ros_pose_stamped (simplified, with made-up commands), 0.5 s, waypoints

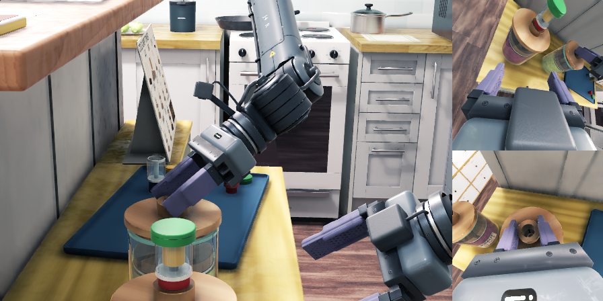R 422 44 183, 74 35 -58, 43 -90 0, 41. L 234 281 183, 79 -22 -57, 5 -91 41, 94. Base. Camera 320 908 516, 3 -96 -29, -100 -3 1
right_pose: {position: {x: 0.4216, y: 0.0440, z: 0.1826}, orientation: {x: -0.866, y: -0.197, z: -0.448, w: 0.101}}
right_gripper: {position: 0.0414}
left_pose: {position: {x: 0.2342, y: 0.2806, z: 0.1827}, orientation: {x: 0.880, y: 0.115, z: 0.425, w: 0.179}}
left_gripper: {position: 0.0940}
base: {forward: 0.0000, left: 0.0000, turn_left: 0.000}

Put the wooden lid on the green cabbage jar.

right_pose: {position: {x: 0.4196, y: 0.0439, z: 0.1746}, orientation: {x: -0.866, y: -0.199, z: -0.448, w: 0.101}}
right_gripper: {position: 0.0378}
left_pose: {position: {x: 0.2346, y: 0.2805, z: 0.1826}, orientation: {x: 0.880, y: 0.117, z: 0.425, w: 0.179}}
base: {forward: -0.0001, left: -0.0006, turn_left: 0.000}
